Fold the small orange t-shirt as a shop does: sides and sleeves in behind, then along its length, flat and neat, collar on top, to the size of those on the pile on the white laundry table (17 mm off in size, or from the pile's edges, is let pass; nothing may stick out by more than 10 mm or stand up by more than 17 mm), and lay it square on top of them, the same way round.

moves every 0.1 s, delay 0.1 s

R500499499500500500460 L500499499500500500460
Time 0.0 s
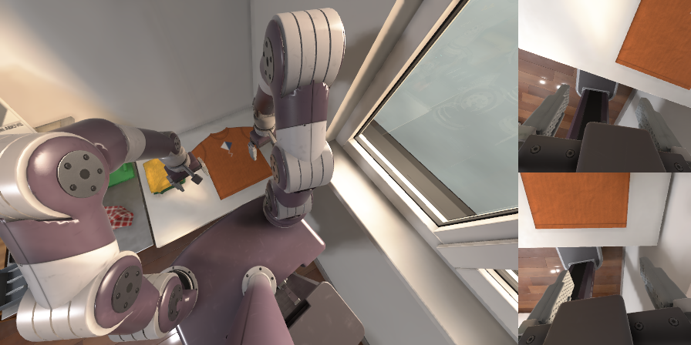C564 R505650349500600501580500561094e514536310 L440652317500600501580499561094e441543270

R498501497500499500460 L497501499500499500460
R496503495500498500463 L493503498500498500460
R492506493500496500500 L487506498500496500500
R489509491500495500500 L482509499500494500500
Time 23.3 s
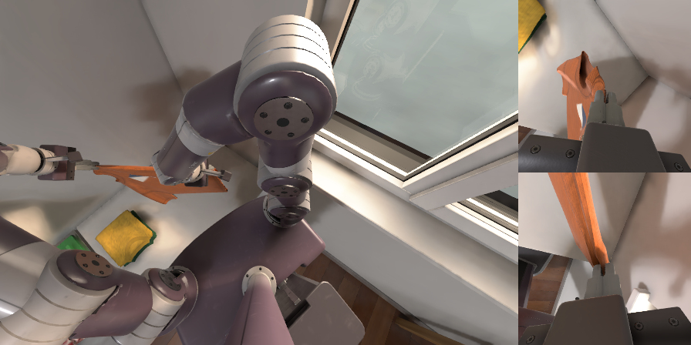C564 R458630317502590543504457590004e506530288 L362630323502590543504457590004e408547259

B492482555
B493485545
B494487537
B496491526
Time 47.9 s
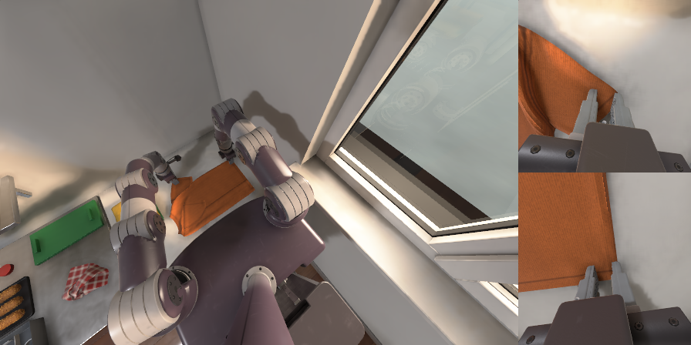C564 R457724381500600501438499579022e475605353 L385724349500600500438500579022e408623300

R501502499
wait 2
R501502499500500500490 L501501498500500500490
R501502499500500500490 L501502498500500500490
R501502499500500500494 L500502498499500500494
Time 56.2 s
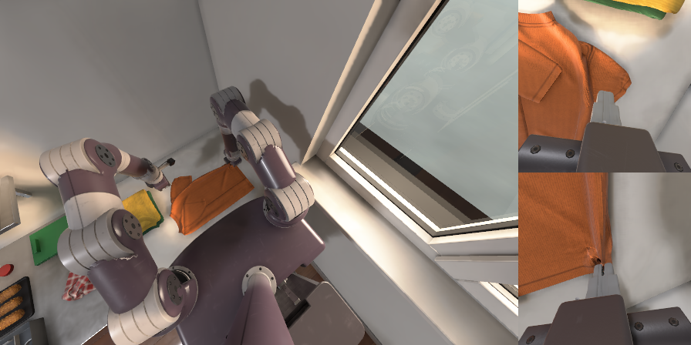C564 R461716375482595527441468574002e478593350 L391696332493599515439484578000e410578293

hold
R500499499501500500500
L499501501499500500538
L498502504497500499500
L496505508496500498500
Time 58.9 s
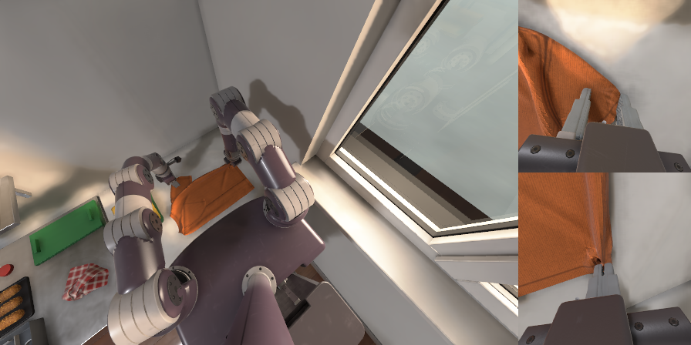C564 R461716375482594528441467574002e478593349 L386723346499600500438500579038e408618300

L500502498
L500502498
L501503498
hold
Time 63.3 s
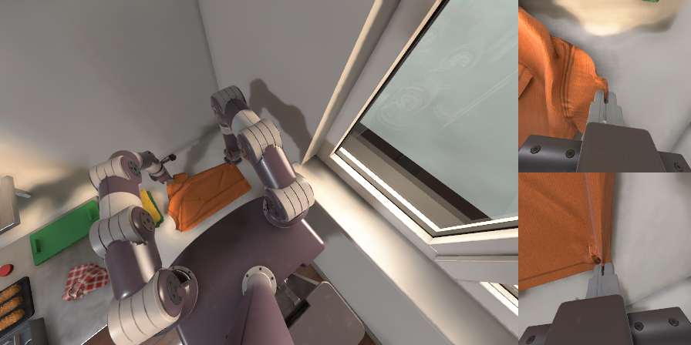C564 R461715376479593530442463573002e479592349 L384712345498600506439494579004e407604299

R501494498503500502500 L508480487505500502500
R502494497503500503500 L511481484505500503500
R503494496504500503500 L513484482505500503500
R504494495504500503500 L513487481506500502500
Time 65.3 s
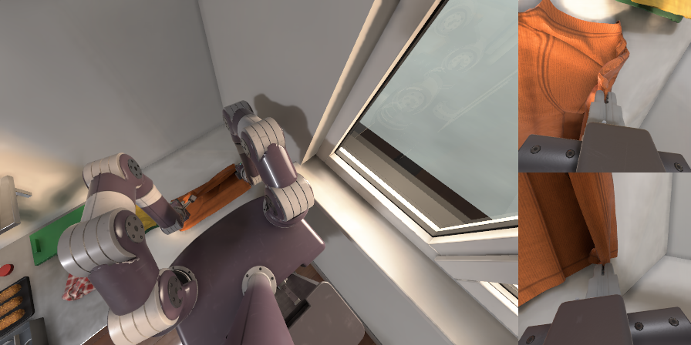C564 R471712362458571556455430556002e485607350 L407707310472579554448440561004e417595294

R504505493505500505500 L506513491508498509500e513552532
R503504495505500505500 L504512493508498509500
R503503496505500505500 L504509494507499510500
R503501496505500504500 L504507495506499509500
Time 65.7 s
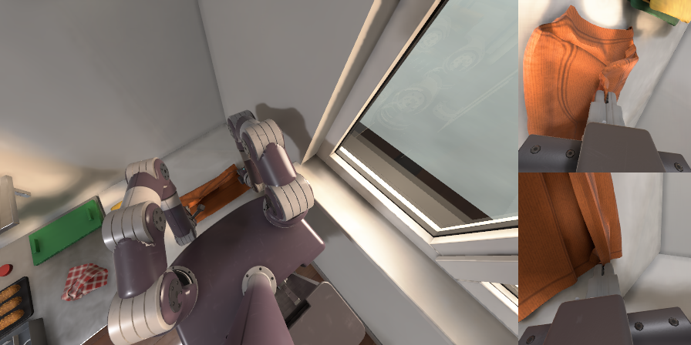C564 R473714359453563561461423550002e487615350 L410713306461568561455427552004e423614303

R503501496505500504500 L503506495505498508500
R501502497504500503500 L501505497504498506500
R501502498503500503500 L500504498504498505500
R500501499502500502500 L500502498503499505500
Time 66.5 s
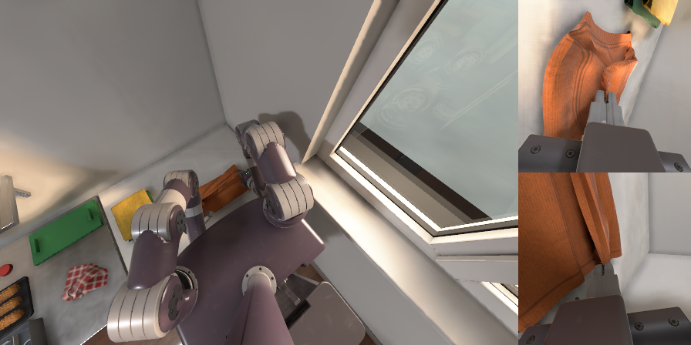C564 R474716358447553566467415542002e492625350 L411717304448554566467416542004e439629303

hold
hold
hold
R500498499500501500522 L500498499501500500520
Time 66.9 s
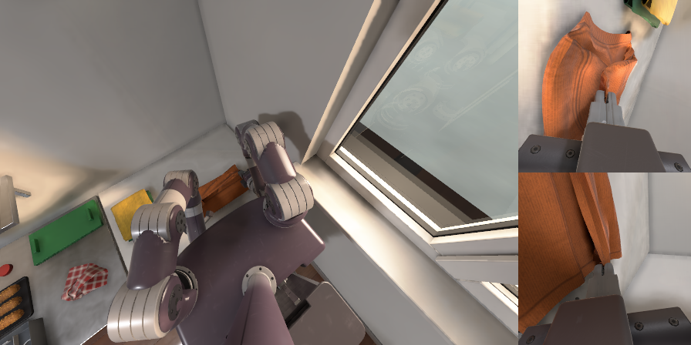C564 R474716358447553566467415542002e491625349 L411717304448554566467416542004e439629303

R500497499
R500497499 L500498499500500500500
R501497499 L501497498
R503494495 L504494494
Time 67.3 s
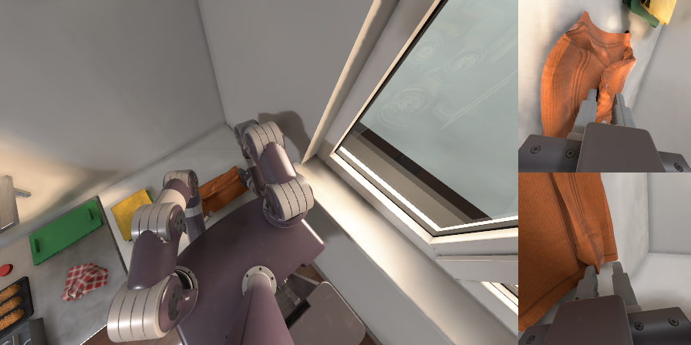C564 R474715358448553567468415542024e491624349 L411716304448553567467415542024e439628303

R506491491 L507492490
R509490488 L508490488
R510490487500500499500 L508489489499500500500
R506490492495499496500 L505490491495500496500
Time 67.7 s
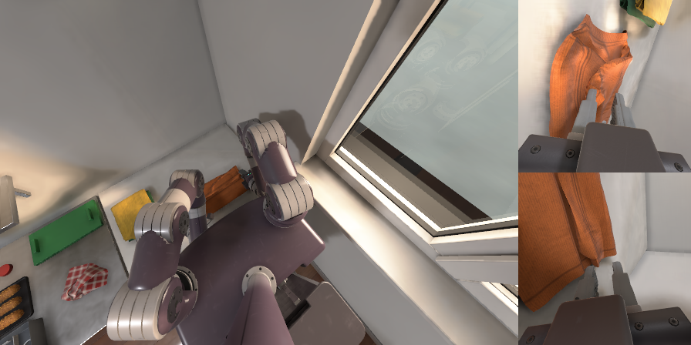C564 R477711354448553567467416542024e493623350 L414712300448554566467416543024e444628303

R502491496490499492500 L501491493490500492500
R501491497488500490500 L498492494488499490500
R501491497487500489500e485459503 L497491494487500489500e483478503
R502490496487500489500 L498490494487500489500
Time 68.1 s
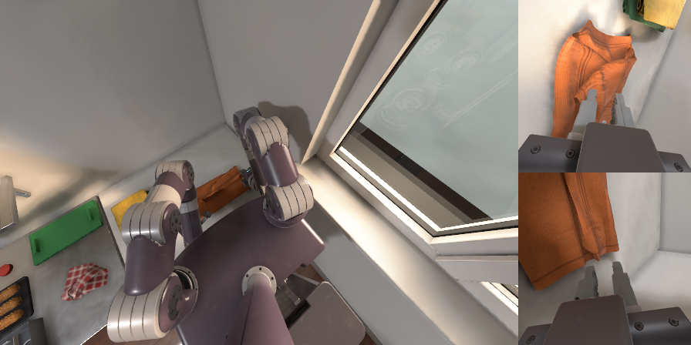C564 R478708352455569557458427554024e491612351 L415709297455568557458427554024e439617305

R503490496487500489500 L498490494487500488500
R503490496487500489500 L498490494487500489500
R502489496487500490500 L499490493487501490500e476454485
R502489496487500490500 L499489493487501489500e480453480
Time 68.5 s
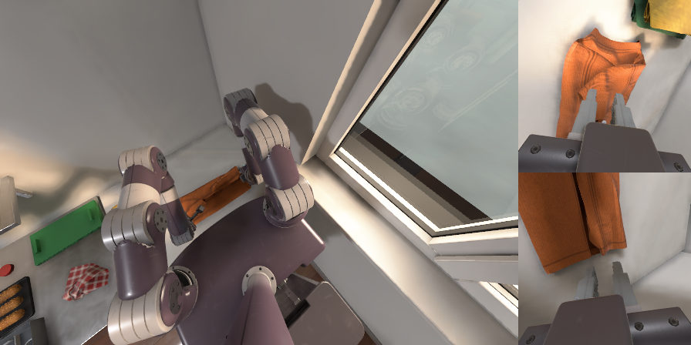C564 R479705351466583544449444565024e487595350 L414706295465583544448444565024e425600305

R503489496487500489500 L499489493487500489500
R503489496487500489500 L499488494487500489500
R502489497487501489500 L499489494487500489500
R502488497487500489500 L499489494487500490500
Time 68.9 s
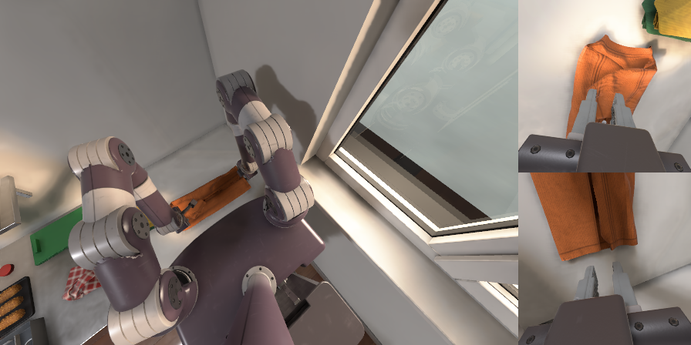C564 R481700350481595524441469575024e485579347 L414701293481595524441469575024e417582297

R503488496487500489500 L499488494487500490500
R504488497487500489500 L500488493487500489500
R503489497488500490500 L500488494488500490500
R501492497492500494500 L499492496492500494500
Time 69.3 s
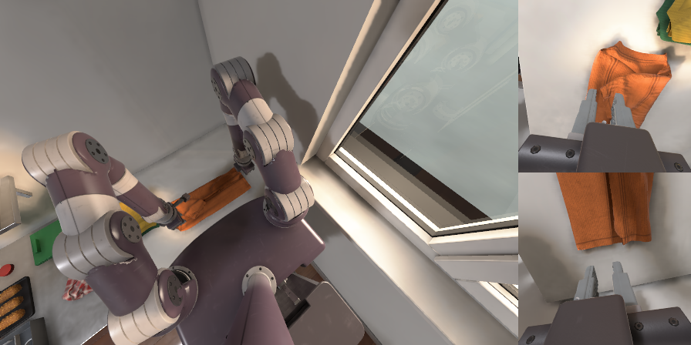C564 R482695349498600505438495579024e485569343 L414696290497600505438494579024e413571291

hold
hold
hold
hold
hold
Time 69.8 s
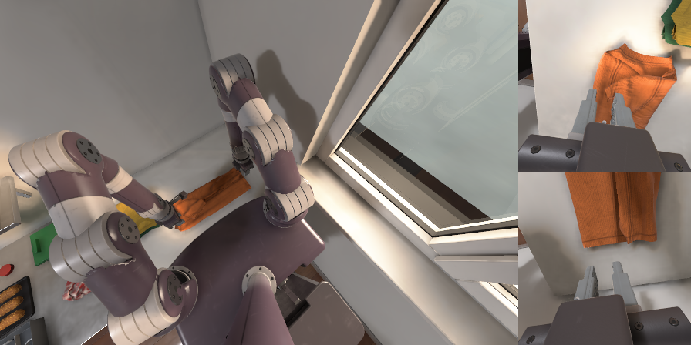C564 R482694348501600500438500579024e485567342 L413695289500600500438500579024e413568289

hold
L500500500
hold
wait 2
L497499502500500500476
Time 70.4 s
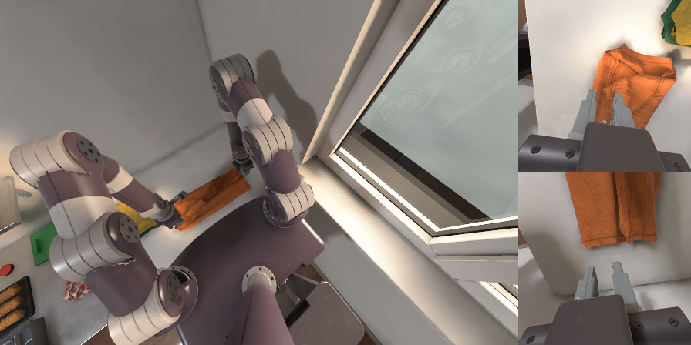C564 R482694348501600500438500579024e485567342 L413695290500600500438500579024e413568289

L494500507
L491501511
L487501514
L485503517
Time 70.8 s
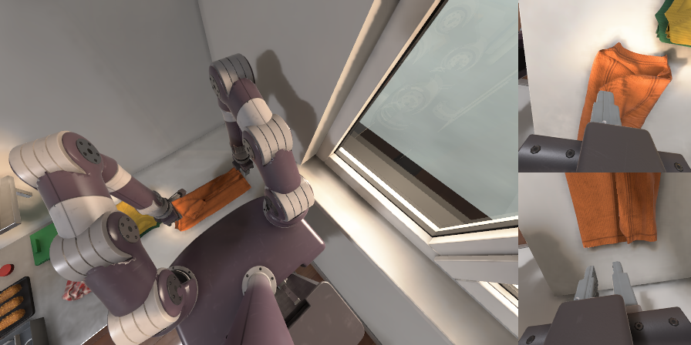C564 R482694348501600500438500579024e485567343 L411696293500600500438500579000e412569289

L484505519
L483506519
L483507518
L483508518
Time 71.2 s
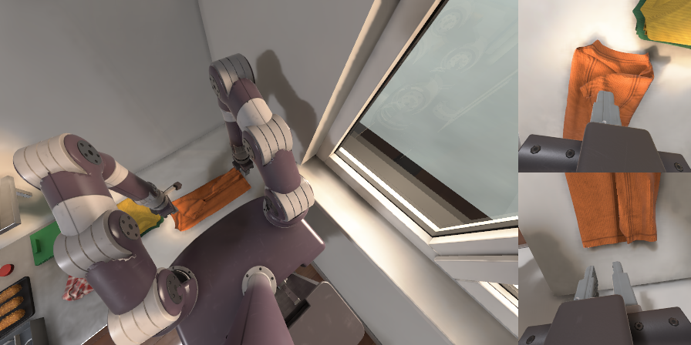C564 R482694348501600500438500579024e485567342 L404698301500600500438500579000e409572290

L483508518500500501500
L483510518
L483513518
L485516515
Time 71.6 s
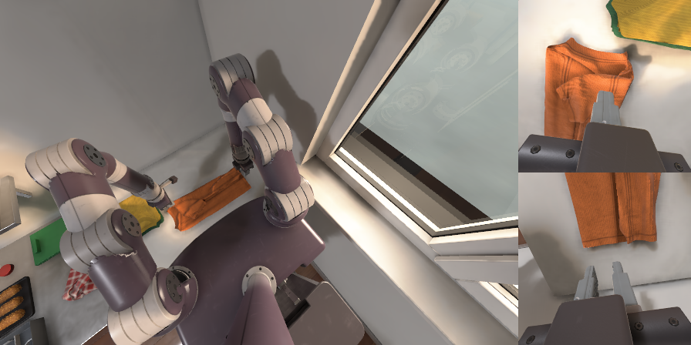C564 R482694348501600500438500579024e485567342 L396702310500600499438500579000e406578292

L488518512
L491521508
L494524505
L497522502
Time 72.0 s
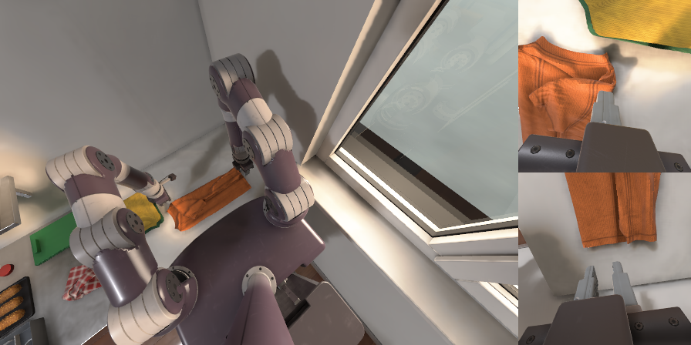C564 R482694348501600500438500579024e485567342 L391711315500600499438501579000e403588294

L499520501
L501515500
L501510499
L500504499
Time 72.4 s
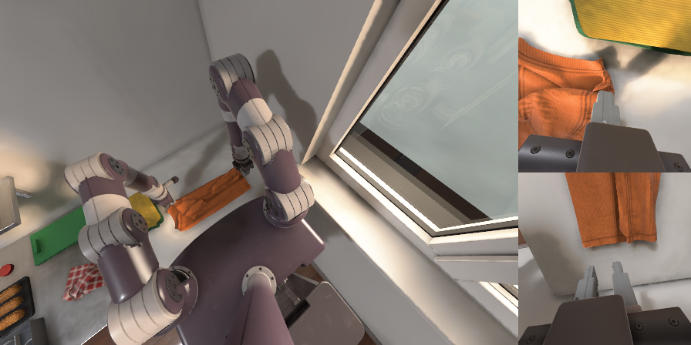C564 R482694348501600500438500579024e485567342 L390719316500600499438500579000e402597296

L500501499
hold
L501499499
hold
hold
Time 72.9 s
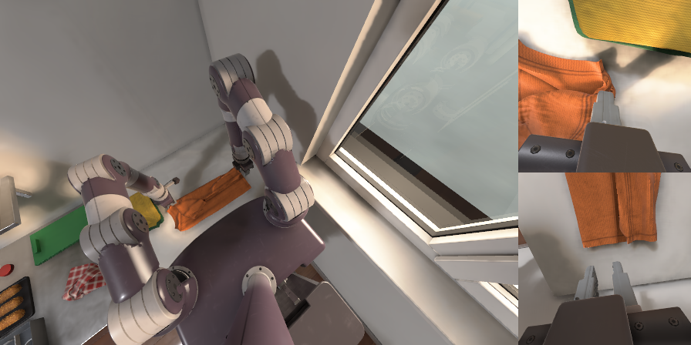C564 R482694348501600500438500579024e485567342 L390721316500600500438500579000e402598296

L500500499
L500501499
L501502499
L501502499
L500502499
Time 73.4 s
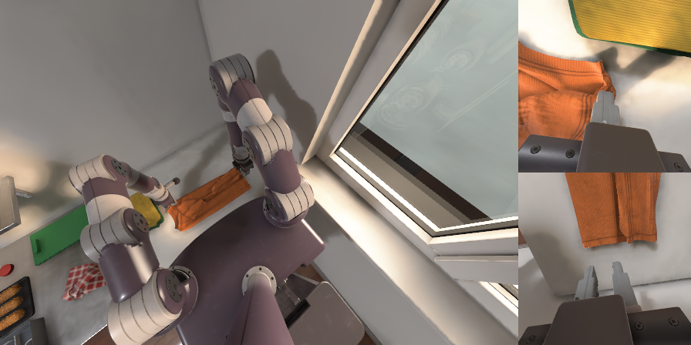C564 R482694348501600500438500579024e485567342 L390722316500600500438500579000e402599296

L500503499
hold
L500502500
hold
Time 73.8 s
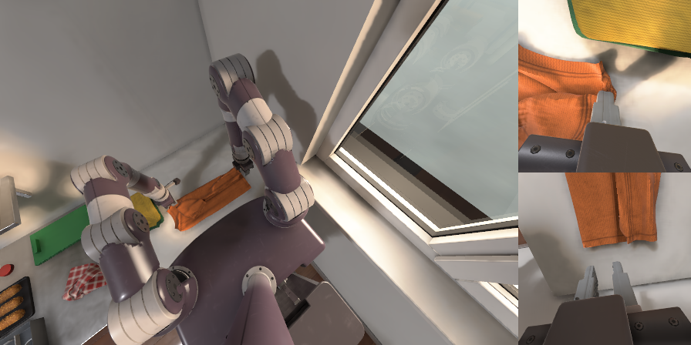C564 R482694348501600500438500579024e485567342 L390723316500600500438500579000e402600296

L500501499
hold
hold
L500496499
L500491499
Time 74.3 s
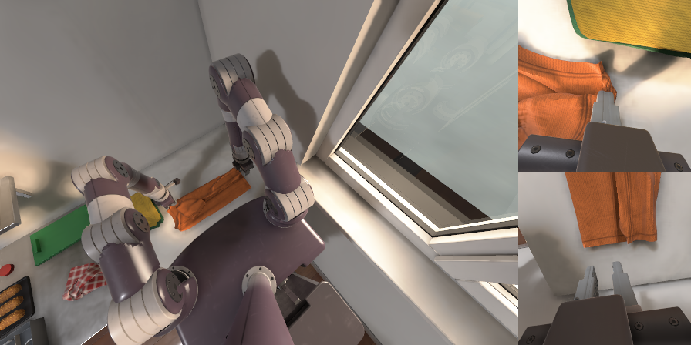C564 R482694348501600500438500579024e485567343 L390723316500600500438500579000e401600296

L500485499
L501480499
L503477500
L506477499
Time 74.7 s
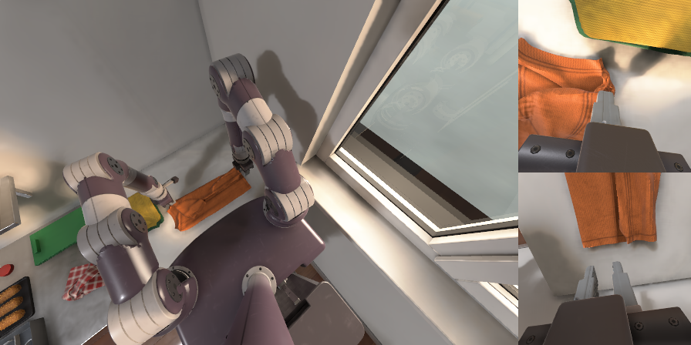C564 R482694348501600500438500579024e485567342 L390717316500600500438500579000e402594295

L508477499
L510479499
L511481500
L513482500
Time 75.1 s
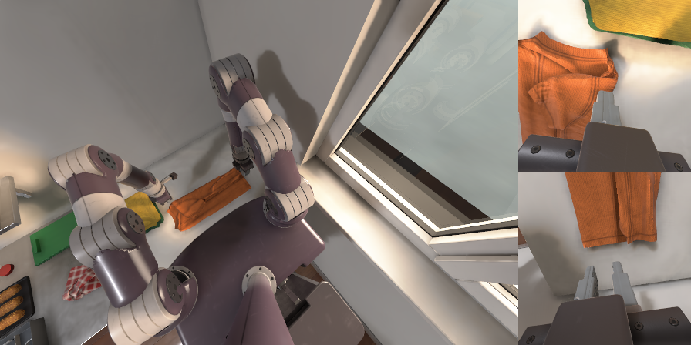C564 R482694348501600500438500579024e485567342 L393708316499600500438500579000e405585294

L516484500
L517485500
L514488500
L510492500
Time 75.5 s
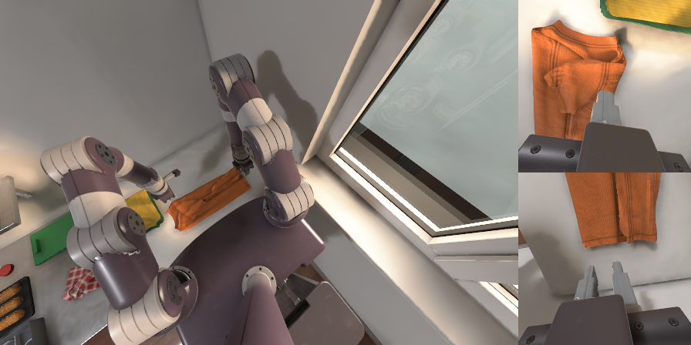C564 R482694348501600500438500579024e485567342 L400701317499600500438500579000e410578294

L506497499
hold
hold
L500499499
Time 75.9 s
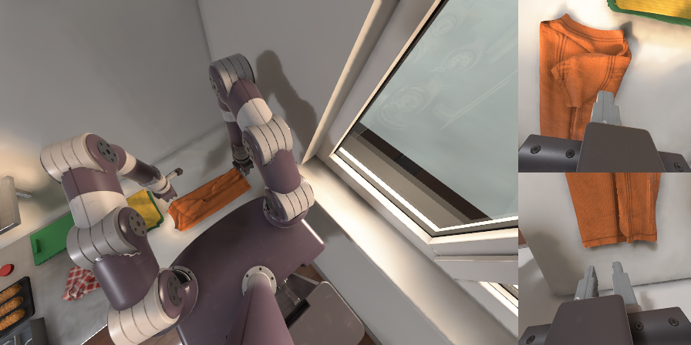C564 R482694348501600500438500579024e485567342 L402699317500600500438500579000e412576294

hold
hold
R498500499500501501514 L501499501501505500538
R496501499500502501500 L501500503501511499500
R495501499500503501500 L501501505500516499500
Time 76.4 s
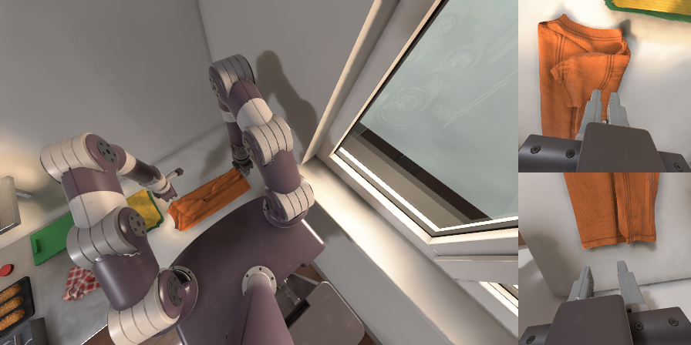C564 R481694348500600500439500579038e485567342 L402699317500600501443499582027e412576294

R493501500500505501500 L502501507500521500500
R492502500500506500500 L503501508500528500500
R490503501500507500500 L504501510500533500500
R488504500500508500500 L504502512500536500500
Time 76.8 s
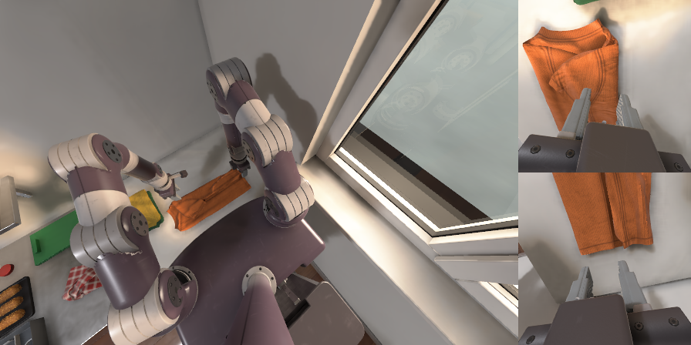C564 R478695348500600500445500584038e483569341 L403700321500600500476500597038e413578296

R487504501500508500500 L504502513500540500500
R487504500500508500500 L504502513501542499500
R486503500500508500500 L504502513500542499500
R486503501500509500500 L504502513500542500500
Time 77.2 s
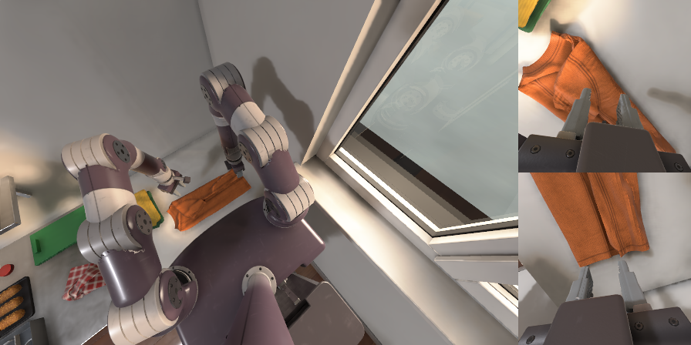C564 R472698349500600500456500590038e479571340 L405701327501600500536500593038e415581298

R486503501501509500500e493506495 L504502513501542500500e503505504
R487504501501508500500e492507495 L504503513501542499500
R487503500500508500500e491506497 L504502513500542500500
R487504500500508500500e491506498 L503502514500542500500
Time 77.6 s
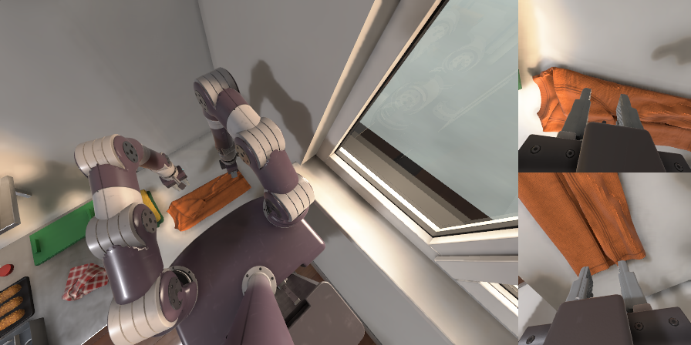C564 R466699349500600500468500595038e475573339 L407702333501600500585499553038e417584300

R486504501500508500500e492507497 L503502514500541500500
R487504500500509500500 L504502513500541500500
R487503500501509500500 L504502513501542500500
R487504500501508500500 L504502513501542499500
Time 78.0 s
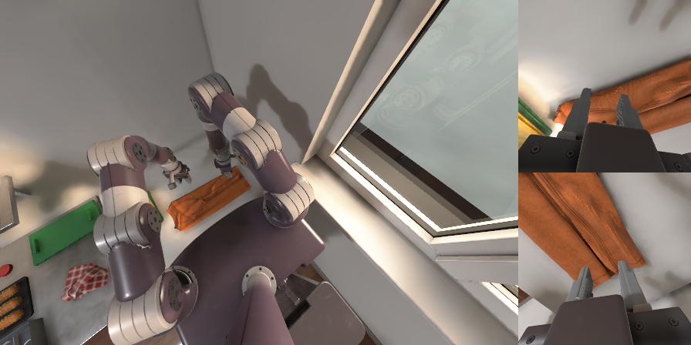C564 R460701350500600500482500598038e472575338 L409703339500600499600500492038e420587302

R486504500500508500500 L504502513500542500500
R486504500500508500500 L504502514500541500500
R487504501500509501500 L504502513500542500500
R487503501500509501500 L503502513501542500500
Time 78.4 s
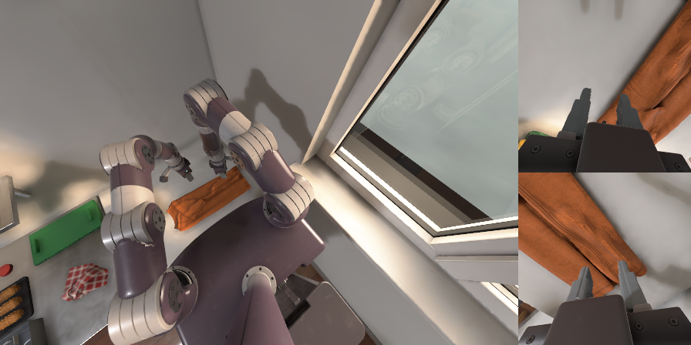C564 R454703350500600500494500600038e468578336 L410704346500600499575499433038e422592304

R487503500500508500500 L504502513501541500500
R488504500501507500500 L504502512500538500500
R489503500500507500500 L503502511500535500500
R491502500500506500500 L502501510500530499500
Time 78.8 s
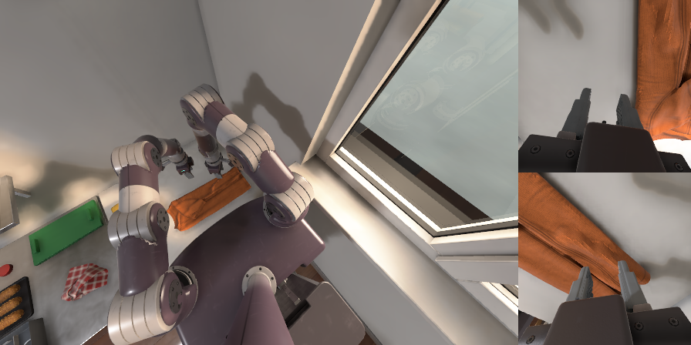C564 R448705351500600500507500600038e465581335 L412705352499600499524499403038e424597305

R492502500500505500500 L502500508500524499500
R494502499500504500500 L502500505501518500500
R496501499 L502500503501513500500
R498499499501501501500 L501500501501507500500
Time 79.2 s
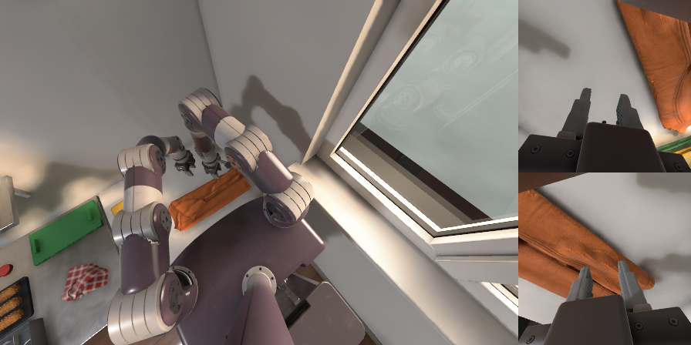C564 R445706351500600500514500599038e464583335 L413706355500600499490499401038e424600306

hold
R501499499500500500500
hold
hold
hold
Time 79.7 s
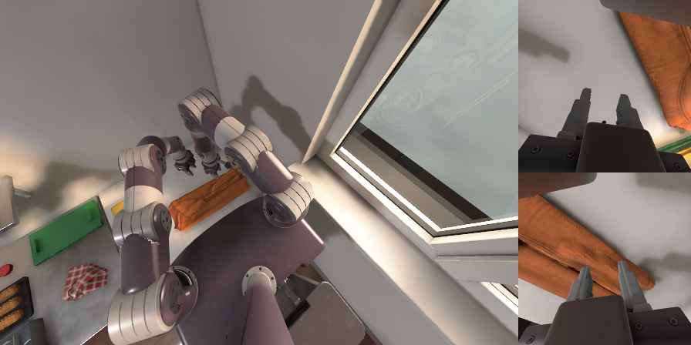C564 R445706351500600500514500599038e463583335 L413706356500600500486500401038e425601306

R500499499 B500503494
B500507485
B500513474
B501518463
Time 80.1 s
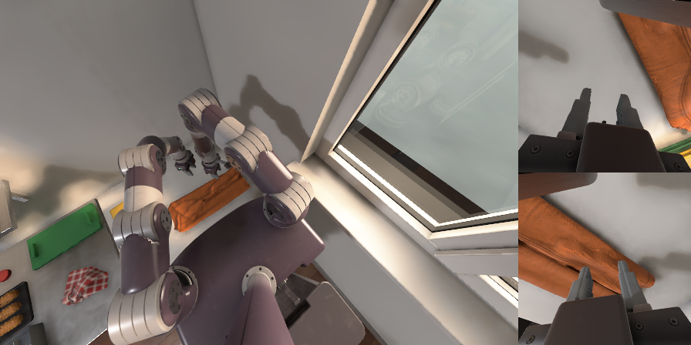C564 R445706351500600500514500599038e462583334 L413706355500600500486500401038e424601305

L499498498500500500500 B501522453
B502526445
B502530438
B502533432
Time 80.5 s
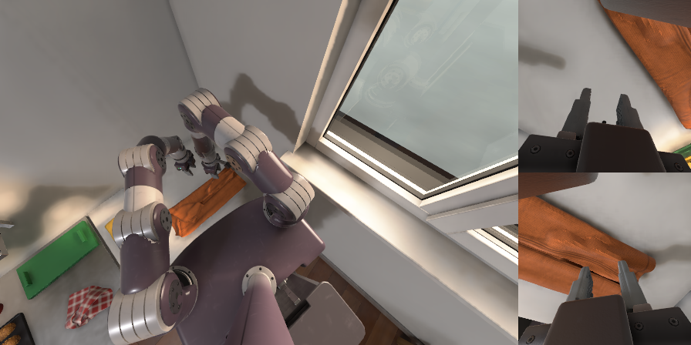C564 R444706351500600500514500599038e462583335 L413706356500600500486500401038e424601305

B502534428
B503536423
B503537422
B503537423
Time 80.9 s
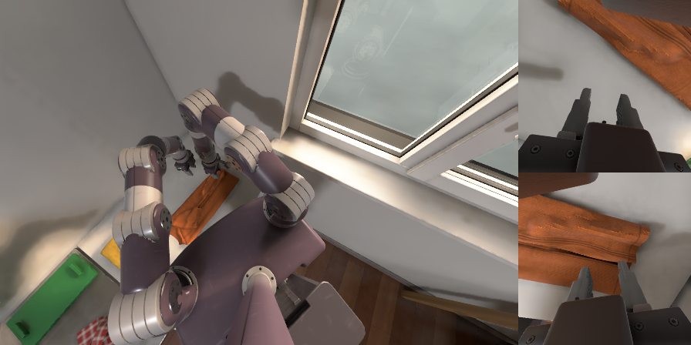C564 R445706351500600500514500599038e462583335 L413706356500600500486500401038e424601306

L500500499 B503536425
B503534428
B502532432
B502529439
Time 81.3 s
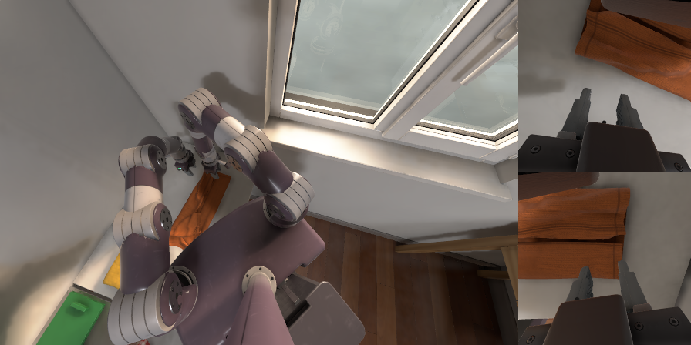C564 R445706351500600500514500599038e463583335 L413706356500600500486500401038e425601306

B502526446
B501522454
B501516465
B501511475
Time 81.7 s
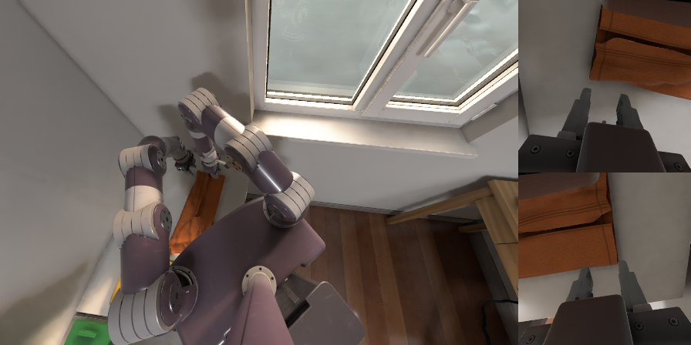C564 R445706351500600500514500599038e463583335 L413706356500600500486500401038e425601306

B500507485
hold
hold
hold
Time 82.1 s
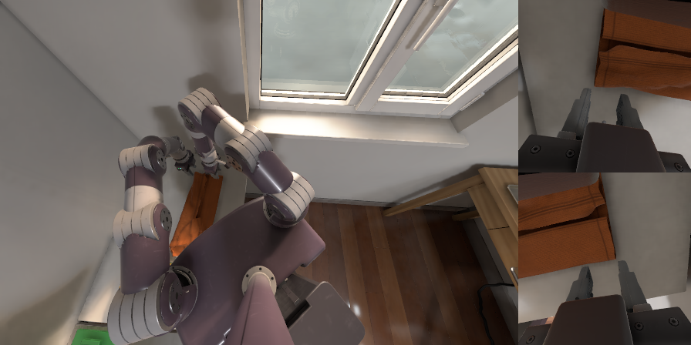C564 R445706351500600500514500599038e464583335 L413706356500600500486500401038e425601306

hold
hold
R500503499 L500503498
R500507498 L501507498
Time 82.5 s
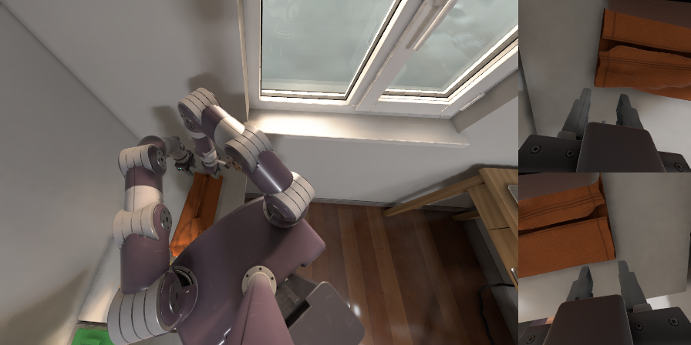C564 R445706351500600500514500599038e463583335 L413706356500600500486500401038e425601306

R500512497 L501512497
R500515497500499500500 L500515497
R500515498 L500516497
R500515497 L501516497501499500500
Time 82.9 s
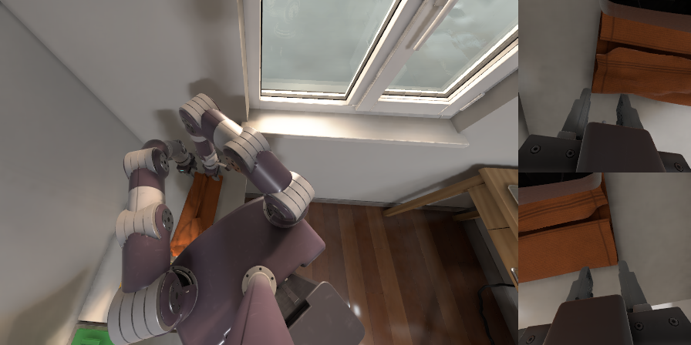C564 R445712350500600500514500599038e462588335 L413712355500600500486500401038e424605306

R500516497 L501516496
R500516497 L500515496
R500512498500499500500 L500512497
R501509498 L501509498
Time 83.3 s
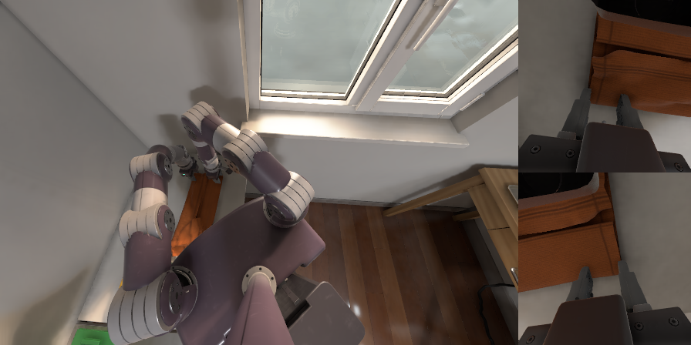C564 R444719350500600500513500599038e460595336 L413719354500600500487500401038e424611307

R501504499 L501504498
hold
R500499499
L500499499
hold
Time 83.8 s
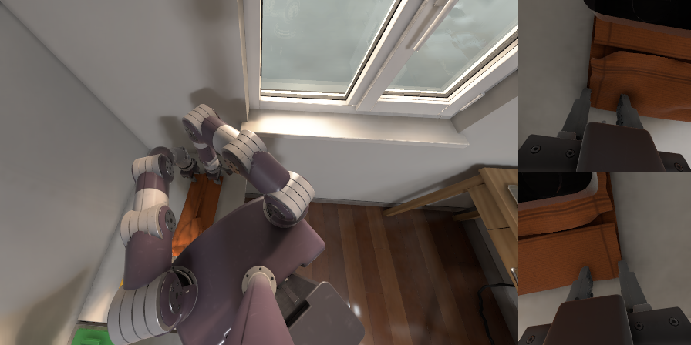C564 R444721350500600500513500599038e460597336 L413721354500600500487500401038e424613306

R500500499 L500500499
R501502499 L500502499
R501502499 L501502499
R500502499 L501502499
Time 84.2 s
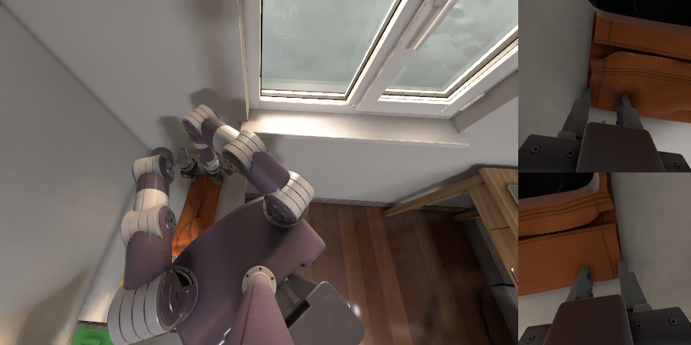C564 R445722350500600500513500599038e460598336 L413722354500600500487500401038e424614306

R500502499 L500502499
R500502500 L500502499
R500503500 L500503499
R500502499
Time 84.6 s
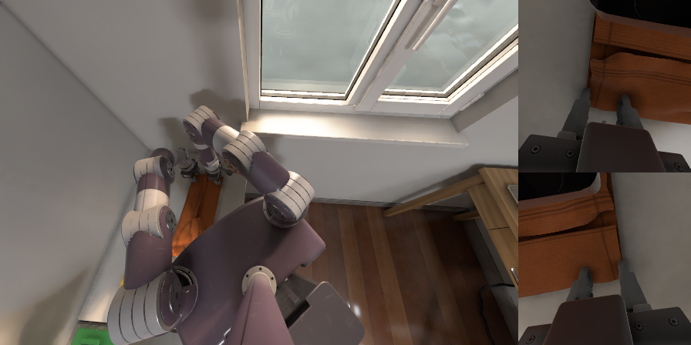C564 R444723350500600500513500599038e460599337 L413723354500600501487501401038e424615307

hold
hold
hold
R501502499500500500490 L500502499500500500490
R501502499500500500490 L500502499500500500490
